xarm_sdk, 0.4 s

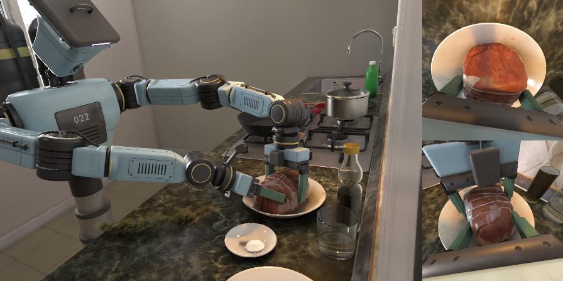R 611 214 44, 48 70 -54, 88 -42 23, 81. L 627 261 32, 4 -18 -98, 98 -20 8, 98. Camera 994 -365 451, -66 67 -34, 73 67 -12
right.set_servo_cartesian([610.7, 213.5, 43.6, 156.3, -54.2, 84.0])
right.set_gripper_position(622)
left.set_servo_cartesian([627.1, 261.0, 32.3, 175.4, 9.9, 77.7])
left.set_gripper_position(755)

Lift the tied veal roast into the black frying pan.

right.set_servo_cartesian([613.7, 213.1, 41.6, 155.7, -53.8, 84.4])
right.set_gripper_position(565)
left.set_servo_cartesian([625.2, 261.8, 27.4, 176.4, 9.7, 77.3])
left.set_gripper_position(656)
